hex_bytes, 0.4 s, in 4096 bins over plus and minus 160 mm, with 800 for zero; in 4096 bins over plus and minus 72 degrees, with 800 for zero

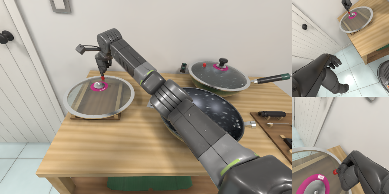R -186 369 611, -3 100 3, -50 -3 87, 0, tips 21 44 80, 18 44 123, 7 43 75, -10 40 66, -22 39 59. L -389 260 109, 5 97 -26, 16 -26 -95, 67, tips 15 -6 124, 21 -88 126, 4 -87 125, -12 -88 122, -27 -87 110. Base. Head -30 33. Camera 462, 4 63 77, 100 -7 0

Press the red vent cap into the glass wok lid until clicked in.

7FC811814800800800FFF8008008008077EA7F48008008008008008008008008007FF7FB8018008008004E7800800800800800800800800800800800800800800800800800800800800
